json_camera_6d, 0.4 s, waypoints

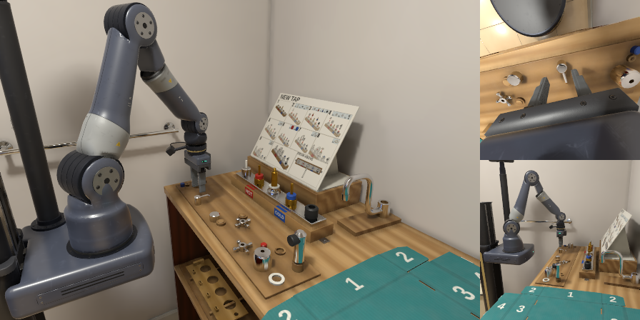R -143 90 1034, 1 94 33, -55 -27 79, 47. Base. Camera 510, -1 -94 -34
{"arm": {"position": [-0.143, 0.090, 1.034], "rotation": [-0.838, 0.189, -0.512, -0.546, -0.272, 0.793], "gripper": 0.047}, "base": [0.000, 0.000, 0.000]}

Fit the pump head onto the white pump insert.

{"arm": {"position": [-0.151, 0.106, 1.044], "rotation": [-0.839, 0.186, -0.512, -0.545, -0.277, 0.792], "gripper": 0.047}, "base": [0.000, 0.000, 0.000]}
